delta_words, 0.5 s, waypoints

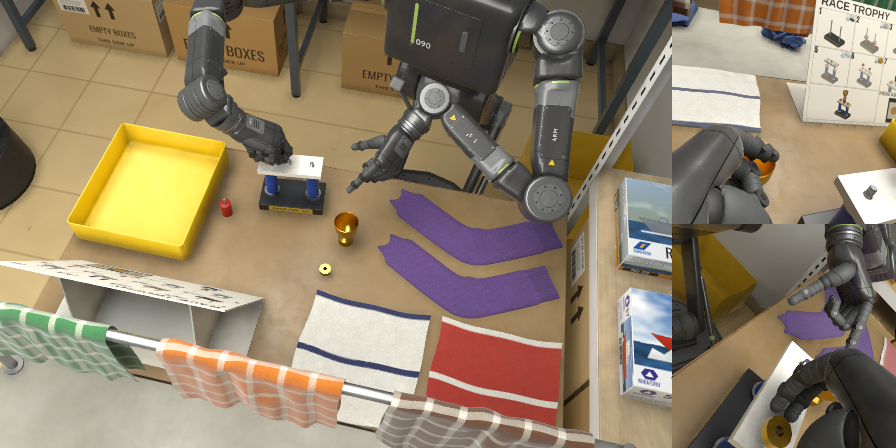R -138 1020 824, 1 100 0, 100 -1 1, 30, tips 15 24 124, 24 70 126, 7 70 125, -10 40 66, -22 39 60. L 49 1031 805, -76 65 8, 10 0 99, 72, tips 15 12 123, 15 -106 124, 6 -43 75, -10 -40 66, -21 -39 60. Base. Camera 1173, 1 84 54, 100 -1 0

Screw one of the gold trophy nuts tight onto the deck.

R right 0 open 1t500500500m500500500r500500500l501501499 L left 9 down 12 away 1 close 7t500495501i500505501m500500501r500500500l500500500
